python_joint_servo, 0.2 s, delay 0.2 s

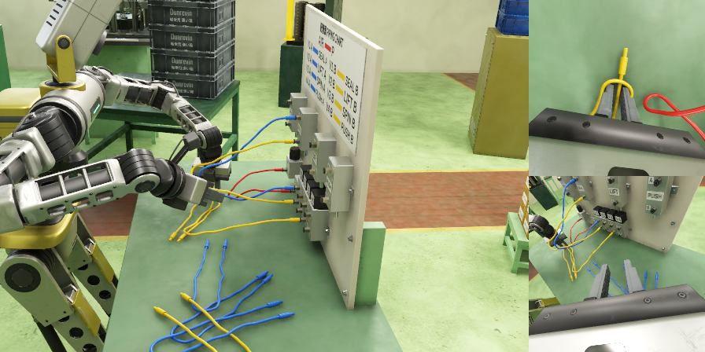R joints 112 107 -102 123 -57 50 -39, 389 -318 282, 59 63 -51, 73 -69 0, 26. L joints 64 51 -87 110 -120 88 138, 398 249 15, 5 20 -98, 97 -23 0, 14. Torso joints 412. Base. Camera 383 -1331 758, 10 91 -39, 99 -9 3
right.servo_j([1.948, 1.862, -1.788, 2.150, -0.990, 0.869, -0.688])
right.gripper.move(0.026)
left.servo_j([1.118, 0.897, -1.519, 1.923, -2.090, 1.541, 2.412])
left.gripper.move(0.014)
torso.move(0.412)
base.move(0.000, 0.000, 0.000)

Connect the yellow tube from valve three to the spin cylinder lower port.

right.servo_j([1.948, 1.861, -1.788, 2.150, -0.991, 0.868, -0.687])
left.servo_j([1.113, 0.920, -1.509, 1.896, -2.083, 1.532, 2.417])
